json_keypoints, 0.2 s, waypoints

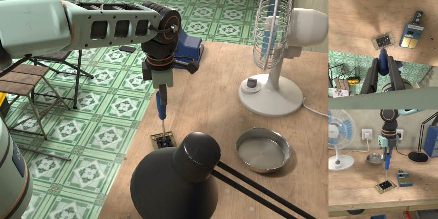R 557 -206 186, 0 0 -100, -41 -91 0, 19. Camera 269 -782 775, 32 65 -69, 87 -49 -5
{"arm": {"points": [556.8, -205.9, 306.5, 564.5, -187.9, 186.5, 548.7, -223.3, 186.4]}}

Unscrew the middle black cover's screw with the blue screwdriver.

{"arm": {"points": [554.7, -207.6, 306.8, 563.3, -203.1, 186.8, 545.6, -212.4, 186.8]}}
